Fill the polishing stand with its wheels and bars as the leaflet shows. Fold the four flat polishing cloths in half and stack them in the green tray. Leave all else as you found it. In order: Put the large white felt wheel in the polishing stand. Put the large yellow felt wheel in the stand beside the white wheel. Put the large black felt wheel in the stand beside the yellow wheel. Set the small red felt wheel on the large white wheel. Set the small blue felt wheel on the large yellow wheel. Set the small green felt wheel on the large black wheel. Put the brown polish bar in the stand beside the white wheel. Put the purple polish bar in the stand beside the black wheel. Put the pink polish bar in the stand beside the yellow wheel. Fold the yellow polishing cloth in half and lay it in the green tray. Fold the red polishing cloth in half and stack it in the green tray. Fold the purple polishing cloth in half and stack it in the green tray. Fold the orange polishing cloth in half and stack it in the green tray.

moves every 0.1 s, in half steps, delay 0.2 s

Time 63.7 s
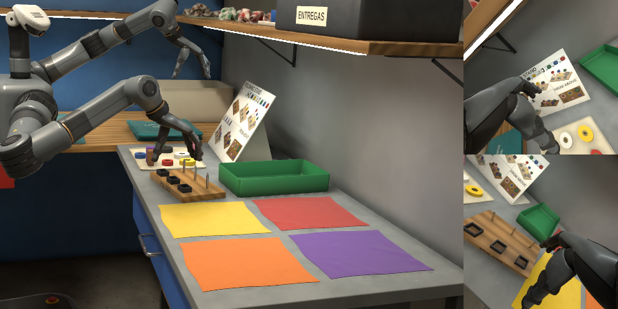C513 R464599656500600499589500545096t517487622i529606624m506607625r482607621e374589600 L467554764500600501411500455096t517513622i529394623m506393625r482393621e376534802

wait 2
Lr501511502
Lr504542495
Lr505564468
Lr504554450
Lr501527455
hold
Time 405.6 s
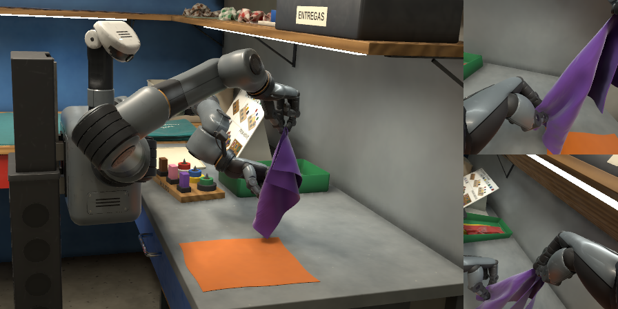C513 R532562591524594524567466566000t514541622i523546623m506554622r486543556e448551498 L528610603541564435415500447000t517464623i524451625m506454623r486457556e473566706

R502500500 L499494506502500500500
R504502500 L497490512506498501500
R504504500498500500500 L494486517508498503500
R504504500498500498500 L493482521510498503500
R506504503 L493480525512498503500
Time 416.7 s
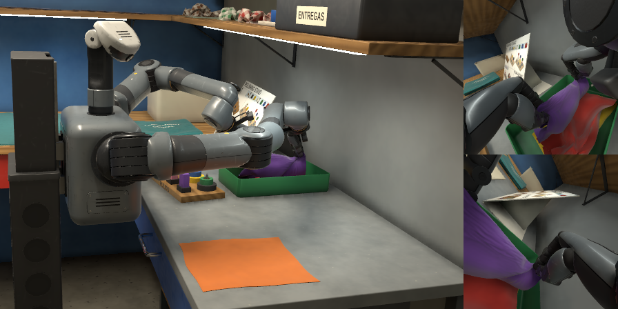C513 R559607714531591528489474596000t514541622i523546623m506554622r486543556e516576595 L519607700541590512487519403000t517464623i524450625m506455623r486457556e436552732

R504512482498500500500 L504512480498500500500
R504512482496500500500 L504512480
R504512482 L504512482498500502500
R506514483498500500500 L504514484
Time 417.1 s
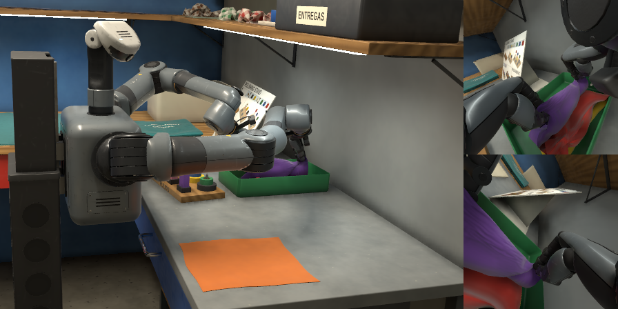C513 R560610709532591526489476597000t514541622i523546623m506554622r486543556e517577591 L521609696541590511487518402000t517464623i524450625m506455623r486457556e440553730

R506516485498500500500 L504516484498500500500
R504516484496500500500 L504516484498500500500
R506516485 L504516484498500500500
R506516485496500500500 L504516484498500500500
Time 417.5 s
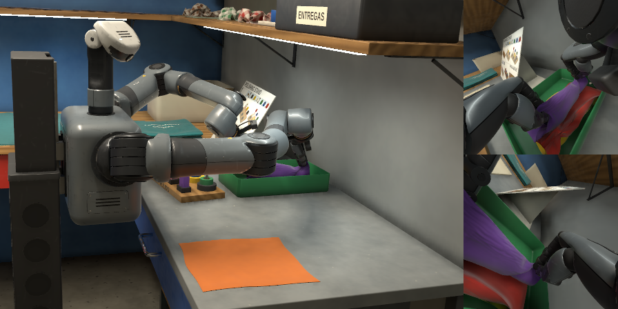C513 R561613706532592524488478597000t514541622i523546623m506554622r486543556e518578588 L522613692541591510487516402000t517464623i524450625m506455623r486457556e444555729

R504518486 L504516484498500500500
R503516488498500500500 L503516488498500500500
R503514490498500500500 L501516490
R503510492 L501512494498500500500
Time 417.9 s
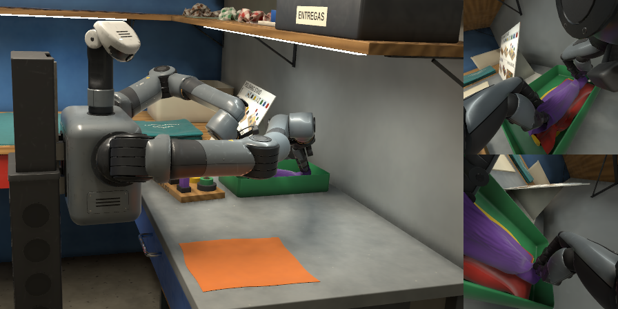C513 R562617702532592522488481597000t514541622i523546623m506554622r486543556e519580586 L523616689541591509488515402000t517464623i524450625m506455623r486457556e448556727

R501508494498500500500 L500508496
R500504498e500496500
R500502500e500492500
hold
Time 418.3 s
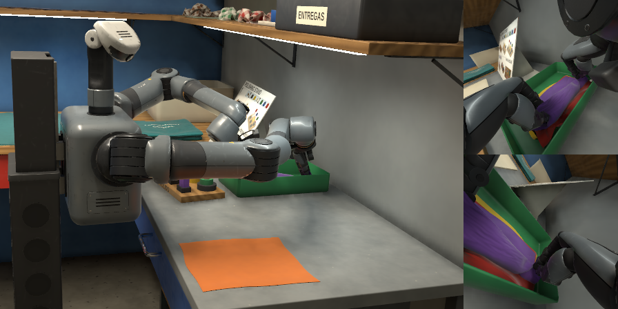C513 R563619701532592521488482598000t514541622i523546623m506554622r486543556e519581585 L523619687541591508488514402000t517464623i524450625m506455623r486457556e449558727

hold
hold
hold
R498492504502500500500 L500494504502500502500
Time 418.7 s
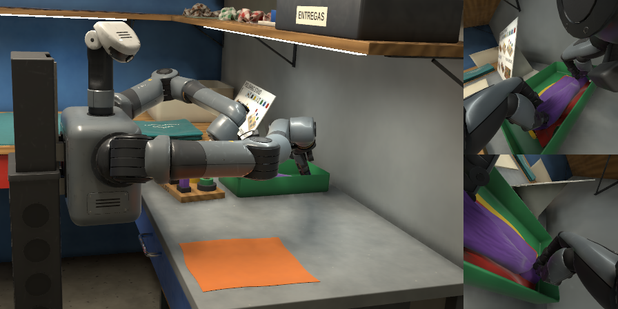C513 R563619701532592520488482598000t514541622i523546623m506554622r486543556e519580585 L523619687541591508488514402000t517464623i524450625m506455623r486457556e449558727

R497482510 L497486510
R494476513504500500500 L496478514502500500500
R494474515504500500500 L494474515504500500500
R494474515504500500500 L494472515504500500500
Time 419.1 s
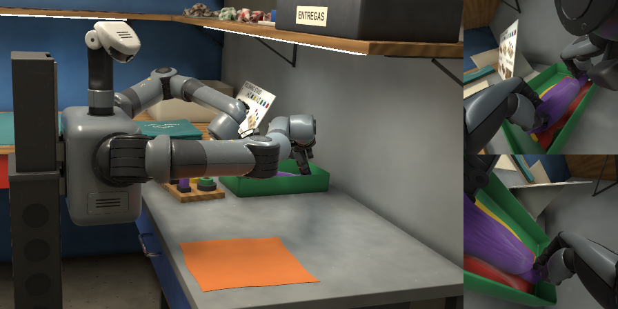C513 R562617702532592522488481598000t514541622i523546623m506554622r486543556e519579585 L523617689540591508487515402000t517464623i524450625m506455623r486457556e449557727

R496472518506500501500 L494472517504500498500
R494472519506500501500 L494472517
R494472519506500501500 L494472519504500498500e482482502
R494474517506500501500 L494474519
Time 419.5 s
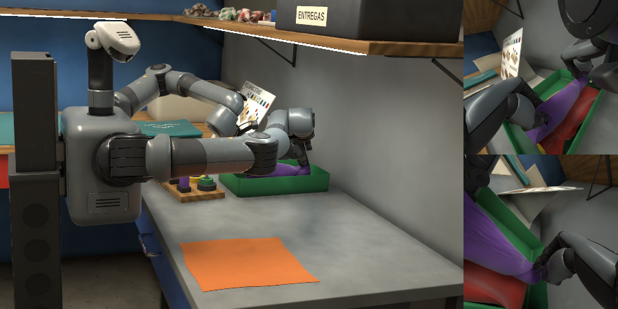C513 R561611706531592525488477597000t514541622i523546623m506554622r486543556e518578587 L522611692541591511487517402000t517464623i524450625m506455623r486457556e445555728

R494474517506500501500 L494472519504500500500
R494474519506500501500 L494474519506500501500
R495474522506500501500 L494474519506498499500
R493474521506500501500 L494474519504498498500
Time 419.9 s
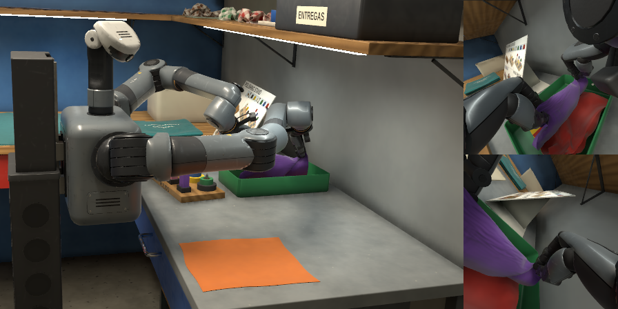C513 R560605710531591529489473596000t514541622i523546623m506554622r486543556e517576590 L520605697541590513487520403000t517464623i524450625m506455623r486457556e440552730

R493476521506500499500 L493476521504500498500
R493478521506500499500 L491478523504500498500
R493478523506500501500 L491476523504500498500
R493478525 L493476523504500500500
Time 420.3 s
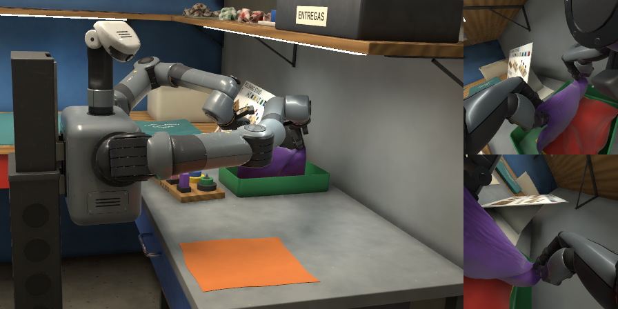C513 R558600715531589533489469594000t514541622i523546623m506554622r486543556e516575594 L519600702541590517488524404000t517464623i524450625m506455623r486457556e435550731

R493478525504500500500 L493476525506500501500
R491480527506500501500 L493478527
R491480527506500501500 L491482527504500498500
R493486527506500499500 L490486529504500498500
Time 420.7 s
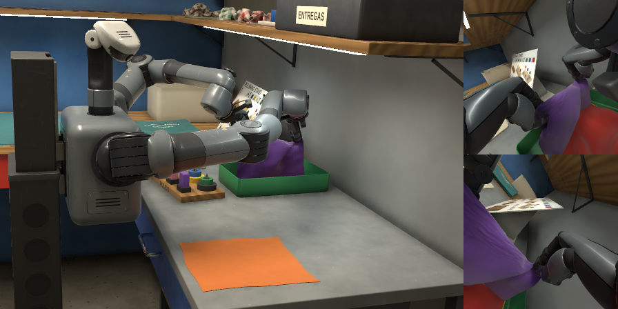C513 R557595720530588536489466593000t514541622i523546623m506554622r486543556e513573599 L517595707541589520488527404000t517464623i524450625m506455623r486457556e430549732

R493492527506500499500 L490492529504500498500
R492498529 L490498529504500498500
R492500531504500500500 L492500529504500498500
R492500529504502500500 L492500529504500500500
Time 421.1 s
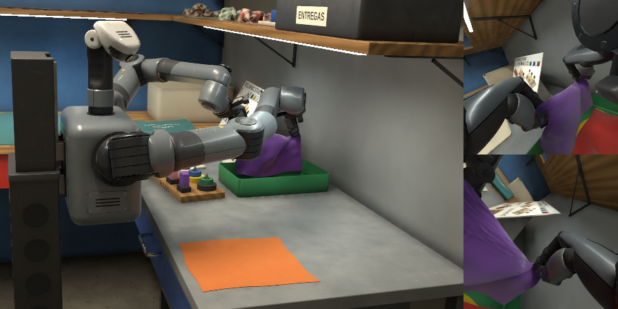C513 R555592727530587540489462592000t514541622i523546623m506554622r486543556e510572604 L515593713542588522488530405000t517464623i524450625m506455623r486457556e424549733

R493500525504502500500 L493500525504500500500
R495500522 L496498520
R498500516502500500500 L496498514
L497498508
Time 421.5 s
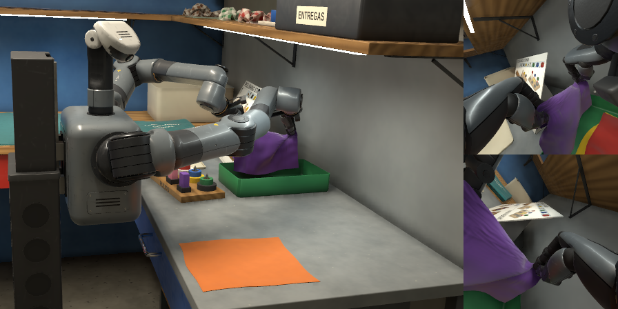C513 R553592733529586542490460591000t514541622i523546623m506554622r486543556e506572611 L514593720542587525488532406000t517464623i524450625m506455623r486457556e419550735

hold
hold
hold
R500500500 L500500500
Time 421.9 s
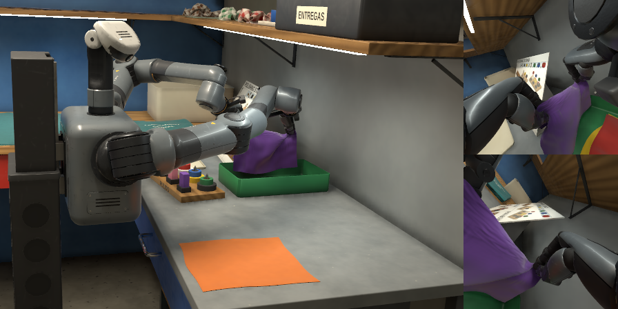C513 R553592734529586542489459591000t514541622i523546623m506554622r486543556e503572614 L514593721542587525488532406000t517464623i524450625m506455623r486457556e417550735

hold
hold
hold
hold
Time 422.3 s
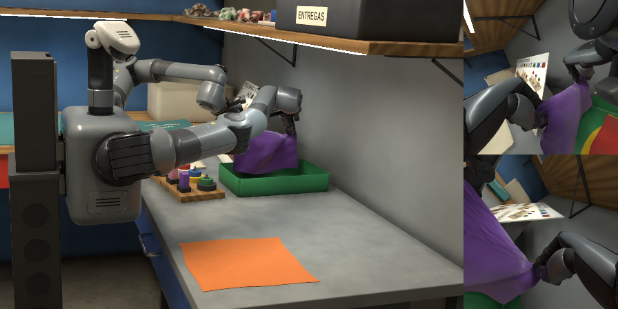C513 R553592734529586542490459591000t514541622i523546623m506554622r486543556e503572614 L514593721542587525488532406000t517464623i524450625m506455623r486457556e417550735

hold
hold
R500504496 L500506498
R501510494 L500512496500500498500
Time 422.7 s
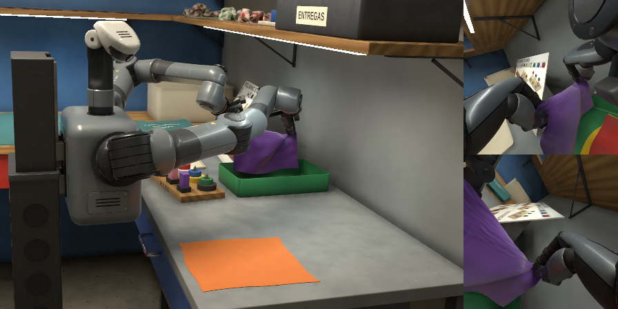C513 R553592734529586542490459591000t514541622i523546623m506554622r486543556e503572614 L514593721542587525488532406000t517464623i524450625m506455623r486457556e417550735

R505514491500500498500 L503518492
R505514489 L503522488
R506514487e516504482 L504524486
R504516484e517502478 L506522487
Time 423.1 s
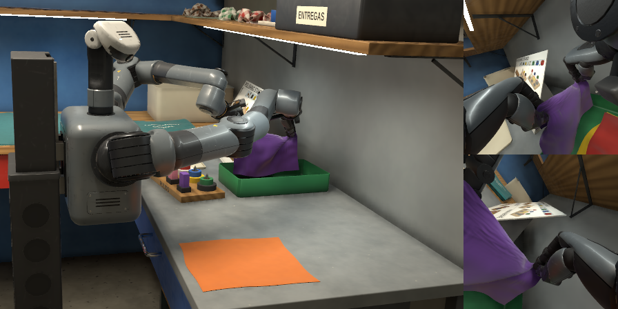C513 R554595733530586542489459591000t514541622i523546623m506554622r486543556e505573612 L514596720543587525489532406000t517464623i524450625m506455623r486457556e418551735

R504516482 L506522487e521500496
R506516483e517510480 L504520484
R506514481 L504518482
R507518479498500500500 L504522482
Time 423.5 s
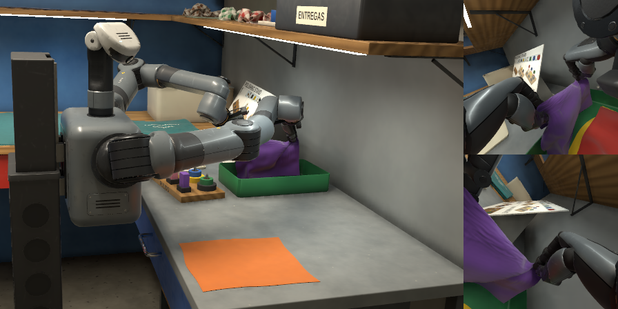C513 R555598729530586542489459591000t514541622i523546623m506554622r486543556e509574607 L515601717543587525489533406000t517464623i524450625m506455623r486457556e422552735

R507516479 L506520483
R507516479 L504520482
R505516478498498500500 L504520482
R504516480 L504520484
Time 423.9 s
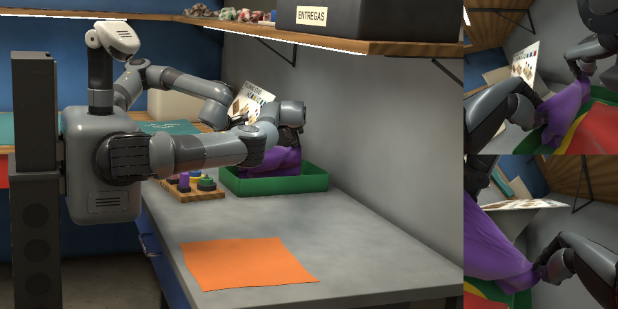C513 R556601726530586542489460591000t514541622i523546623m506554622r486543556e512577602 L516605714543587525489533406000t517464623i524450625m506455623r486457556e427552734

R504516482496500502500 L506522487
R504514484 L503524488498500500500
R504516484496500500500 L503526488496500502500
R504516484496500500500 L503524488496500502500
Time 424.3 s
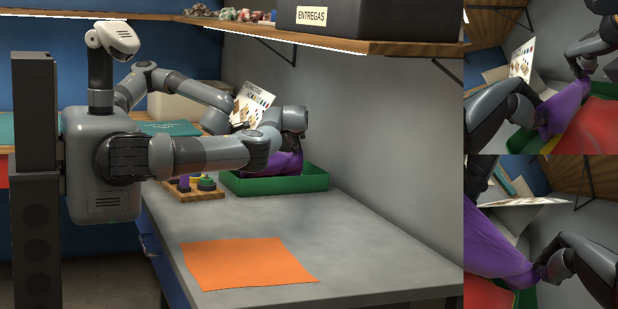C513 R557605721530587540489462592000t514541622i523546623m506554622r486543556e514579598 L518610710543587525489533406000t517464623i524450625m506455623r486457556e432553733

R504516482496500500500 L503522488496500502500
R504516482496500500500 L503518490496500500500
R504516482496500500500 L503516488496500500500
R506516481494500499500 L503514488496500502500
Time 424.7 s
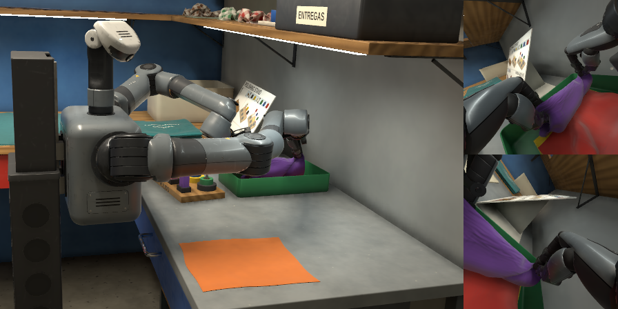C513 R558609717530588537489464593000t514541622i523546623m506554622r486543556e516580595 L518615708542588522488529405000t517464623i524450625m506455623r486457556e435555733

R506516481494500499500 L503512488496500502500
R506516481494500499500 L504510486496500500500
R506516481494500499500 L504510486494502499500
R504516480494500499500 L503512488494500501500
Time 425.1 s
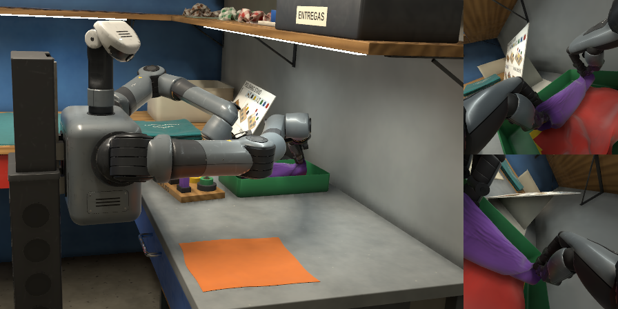C513 R560613713531589534488468594000t514541622i523546623m506554622r486543556e517581592 L519618705542589520488527404000t517464623i524450625m506455623r486457556e438557732

R504518480492500499500 L503510488496500502500
R506518483490500499500 L503510488496500500500
R506516485490500501500 L503508488494500499500
R504514486492500499500 L503508490
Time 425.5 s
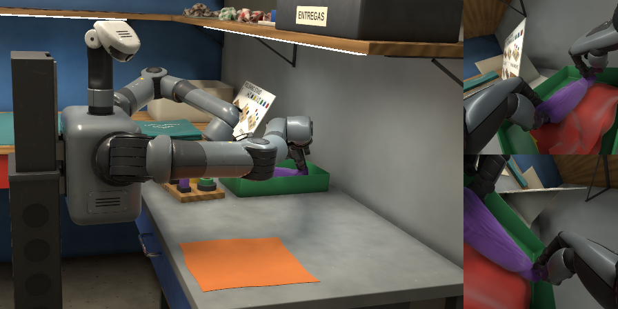C513 R561617709531590529488473596000t514541622i523546623m506554622r486543556e518582589 L520621702541590516488523403000t517464623i524450625m506455623r486457556e440558732

R501512488494500499500 L501506494496500502500
R503508492496500500500 L500504496
R500504496
L500500498
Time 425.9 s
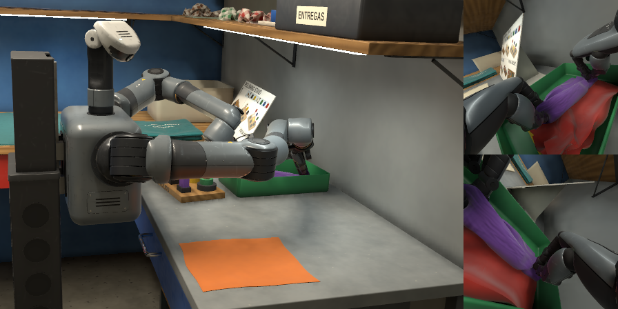C513 R562620706532592524488479597000t514542622i523546623m506554622r486543556e518582588 L521622700541590513488519403000t517464623i524450625m506455623r486457556e441559732

hold
hold
hold
hold
hold
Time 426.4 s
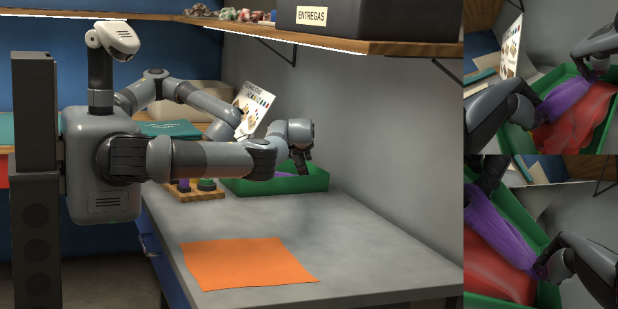C513 R562620705532592524488479597000t514542622i523546623m506554622r486543556e518582588 L521622700541590513488519403000t517464623i524450625m506455623r486457556e441559732

R500496504 L498494504
R497492506 L497490508
R497488508 L497486510
R497486510 L495486511
R497488510 L494488513
R497492512 L496492516
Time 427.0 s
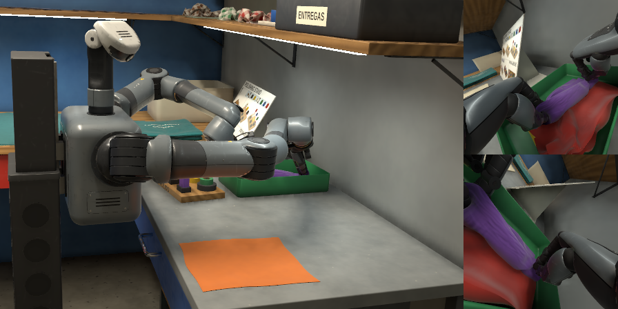C513 R561619707532592524488479597000t514542621i523546623m506554622r486543556e518581589 L520621702541590513488519403000t517464623i524450625m506455623r486457556e439558732

R496496514 L496496516
R496500514 L494498515
R496500514e494494513 L494500517
R494502513e496490516 L494502517
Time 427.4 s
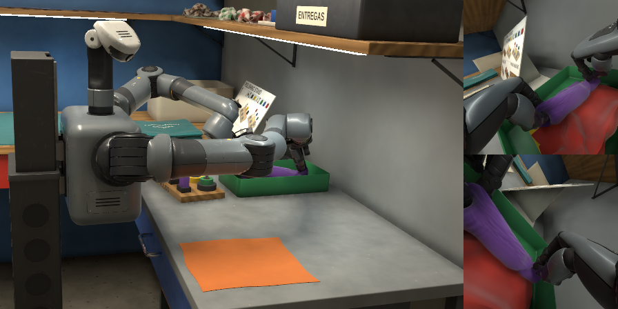C513 R561617709532592524488479597000t514542621i523546623m506554622r486543556e517580592 L519619705541590513488519403000t517464623i524450625m506455623r486457556e436557733

R497502510e497496512 L496502514
R497502506 L497502510
R500500502
hold
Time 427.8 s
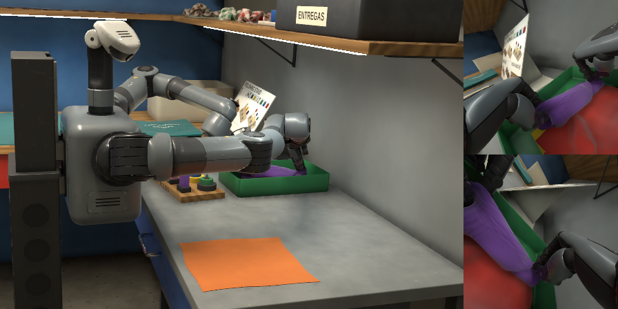C513 R560617712532592524488479597000t514542621i523546623m506554622r486543556e515579595 L518619708541590513488519403000t517464623i524450625m506455623r486457556e432557734

hold
hold
R500492502 L500494500
R497484506 L500486500
R497476510 L498480502
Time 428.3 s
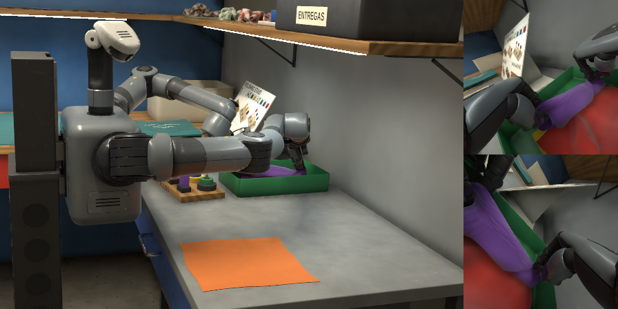C513 R560617712532592524488479597000t514542621i523546623m506554622r486543556e515579595 L518619709541590513488519403000t517464623i524450625m506455623r486457556e432557735

R497472512 L498478504
R496472514 L497478506
R494476515 L499478506
R494478517 L497480508
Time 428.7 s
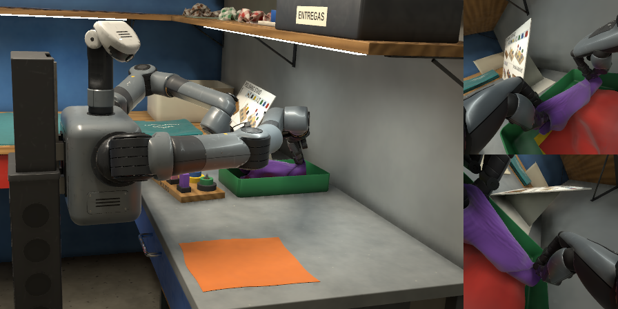C513 R559612714532592524488479597000t514542621i523546623m506554622r486543556e514577598 L518615709541590513488519403000t517464623i524450625m506455623r486457556e430556735

R494480517 L497482510498500500500
R494482519 L497484510
R493482523 L496484514
R491484525 L496484516
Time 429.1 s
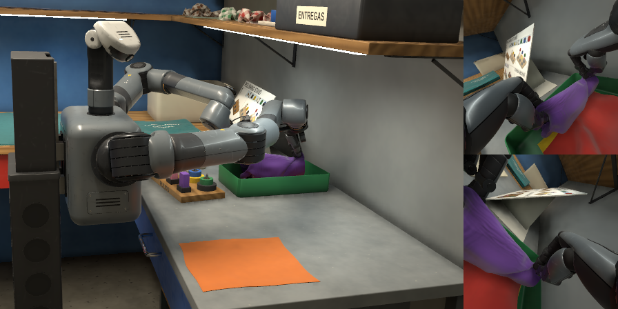C513 R558608718532592524488479597000t514542621i523546623m506554622r486543556e512575602 L517611711541590512488519402000t517464623i524450625m506455623r486457556e427555735

R491488525 L494486515
R493490521500500500500 L495490511
R496494514 L497494510
R497498506
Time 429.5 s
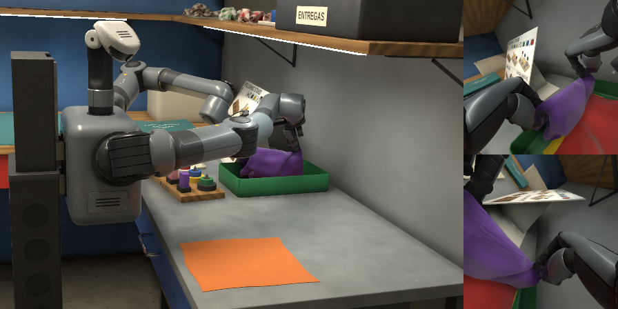C513 R556604724532592524488479597000t514542621i523546623m506554622r486543556e507573609 L516608714541590512488518402000t517464623i524450625m506455623r486457556e423554736

R500500502
hold
hold
hold
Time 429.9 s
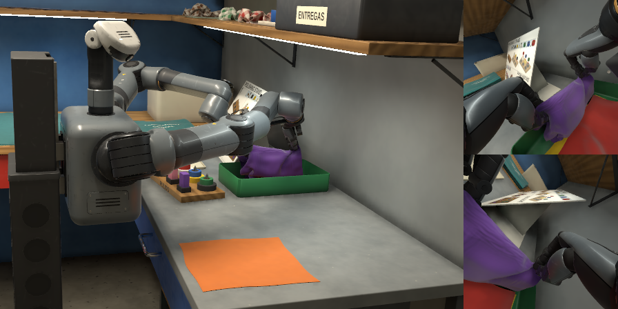C513 R556604725532592524488479597000t514542621i523546623m506554622r486543556e505572612 L516607715541590512488518402000t517464623i524450625m506455623r486457556e422554736

hold
R500494498 L500494498
R498486498 L498486496502500500500
R497480496 L497480494
R495478493498500500500 L497476492
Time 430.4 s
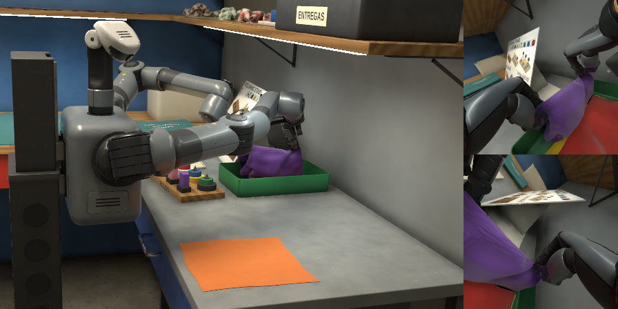C513 R556604725532592524488479597000t514542621i523546623m506554622r486543556e505572612 L516607715541590512488518402000t517464623i524450625m506455623r486457556e422554736

R495478493 L497476492
R495478493 L495478491
R495480491 L493478491
R493480491 L493480489e497486496
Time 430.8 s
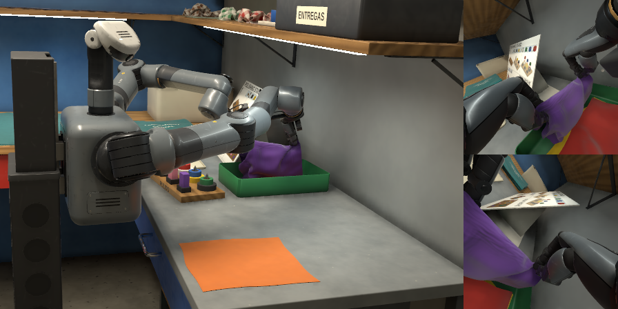C513 R555599724532592523488480597000t514542621i523546623m506554622r486543556e506570610 L515602714541590513488519403000t517464623i524450625m506455623r486457556e422553735

R493482491 L491480489
R491484491e510486483 L490480487
R489486489 L488482486
R487486488 L488482486
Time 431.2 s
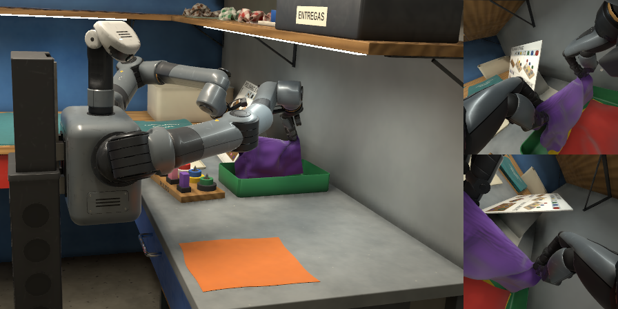C513 R554595722532592523488480597000t514542621i523546623m506554622r486543556e508568607 L514598712541590513488519403000t517464623i524450625m506455623r486457556e421550734

R489492491 L491486489
R493496493 L493492491
hold
hold
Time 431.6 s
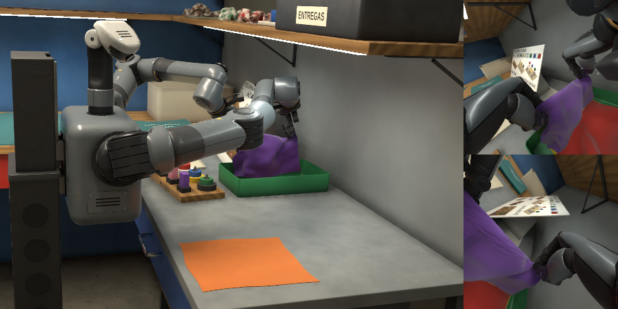C513 R551592720532592523488480597000t514542621i523546623m506554622r486543556e510566603 L512594709541590513488519403000t517464623i524450625m506455623r486457556e421549734

R500498500
L500498500
hold
hold
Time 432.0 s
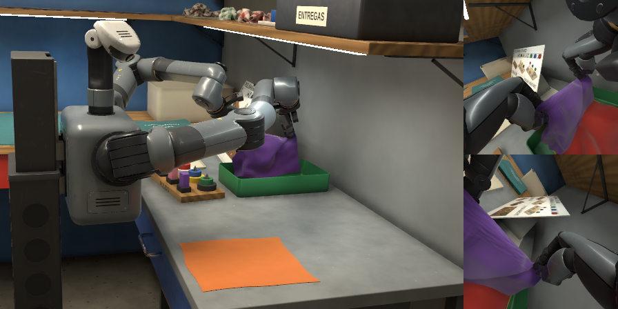C513 R551592719532592523488480597000t514542621i523546623m506554622r486543556e511566602 L511594708541590513488519403000t517464623i524450625m506455623r486457556e421549734

L500500500
hold
hold
hold
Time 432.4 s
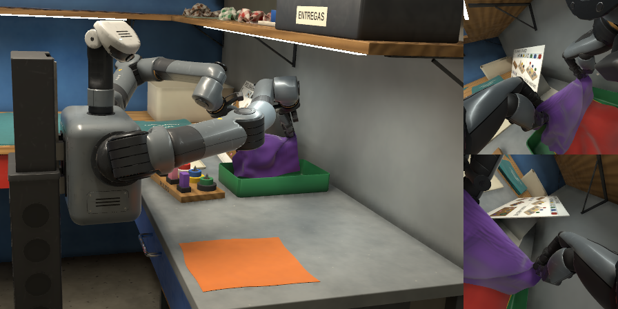C513 R551592719532592523488480597000t514542621i523546623m506554622r486543556e511566602 L511594708541590513488519403000t517464623i524450625m506455623r486457556e421549734

hold
hold
hold
hold
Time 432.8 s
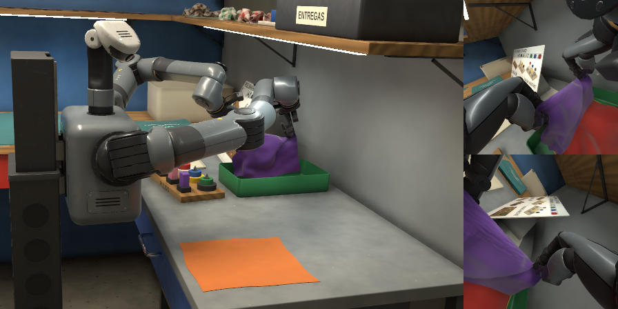C513 R551592719532592523488480597000t514542621i523546623m506554622r486543556e511566602 L511594708541590513488519403000t517464623i524450625m506455623r486457556e421549734

R502508500 L502508500
R504514500502500500500 L504516500
R508520499 L506520501
R508520497 L506522499
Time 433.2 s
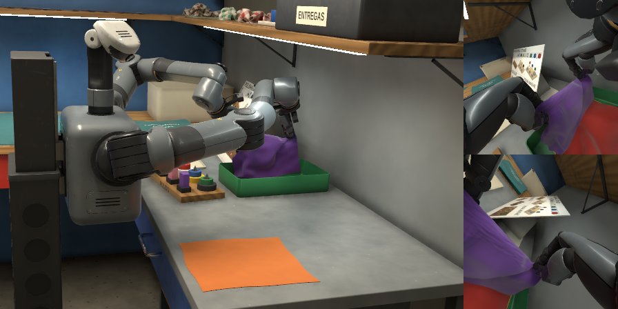C513 R551593719532592523488480597000t514542621i523546623m506554622r486543556e511567602 L511595708541590513488519403000t517464623i524450625m506455623r486457556e421549734

R507518495 L506520497
R507516493 L507518493
R510512485 L508516485
R511510479 L511514477
